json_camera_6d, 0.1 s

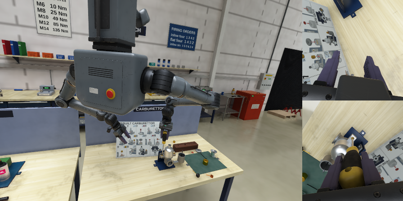R 103 281 1064, -9 96 27, -95 -17 28, 34. L -189 305 1087, 51 80 32, -32 52 -79, 50. Base. Camera 841, 9 -96 -27
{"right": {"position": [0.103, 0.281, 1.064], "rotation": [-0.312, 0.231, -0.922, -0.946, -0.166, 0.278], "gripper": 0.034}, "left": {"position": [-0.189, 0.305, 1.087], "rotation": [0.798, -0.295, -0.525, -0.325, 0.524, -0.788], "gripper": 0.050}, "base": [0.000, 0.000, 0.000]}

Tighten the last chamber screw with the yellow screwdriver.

{"right": {"position": [0.103, 0.283, 1.064], "rotation": [-0.316, 0.232, -0.920, -0.945, -0.167, 0.283], "gripper": 0.000}, "left": {"position": [-0.189, 0.305, 1.086], "rotation": [0.798, -0.295, -0.525, -0.325, 0.523, -0.788], "gripper": 0.050}, "base": [0.000, 0.000, 0.000]}
